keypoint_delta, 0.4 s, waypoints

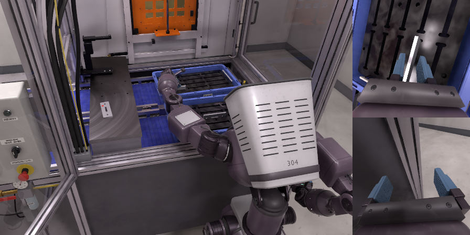R 738 1284 1106, 26 20 94, 96 0 -27, 94. L 22 1053 1787, 42 73 54, 34 42 -84, 28. Camera 1922, 1 60 80, 100 -1 0

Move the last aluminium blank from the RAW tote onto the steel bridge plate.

R500500500 L499530506500499501500498501
